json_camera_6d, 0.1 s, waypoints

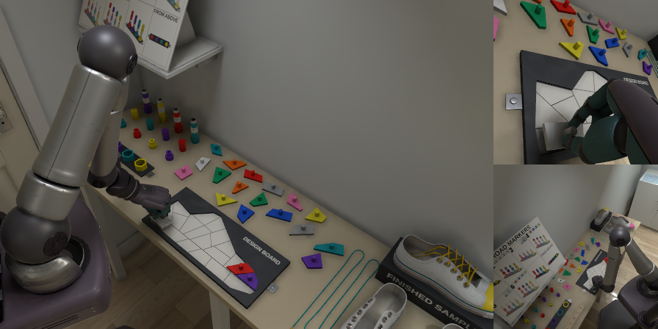R -247 141 1170, -1 73 69, 97 -16 18, 0, tips 15 36 125, 16 59 126, 7 44 65, -10 42 58, -22 41 52. Camera 955, 1 -72 -69
{"arm": {"position": [-0.247, 0.141, 1.170], "rotation": [-0.238, -0.668, 0.705, 0.971, -0.159, 0.178], "gripper": 0.000, "thumb": [0.015, 0.036, 0.125], "index": [0.016, 0.059, 0.126], "middle": [0.007, 0.044, 0.065], "ring": [-0.010, 0.042, 0.058], "little": [-0.022, 0.041, 0.052]}}

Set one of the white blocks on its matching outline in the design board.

{"arm": {"position": [-0.248, 0.142, 1.173], "rotation": [-0.280, -0.655, 0.702, 0.960, -0.183, 0.213], "gripper": 0.000, "thumb": [0.016, 0.046, 0.122], "index": [0.017, 0.050, 0.123], "middle": [0.007, 0.044, 0.065], "ring": [-0.010, 0.042, 0.058], "little": [-0.021, 0.041, 0.053]}}
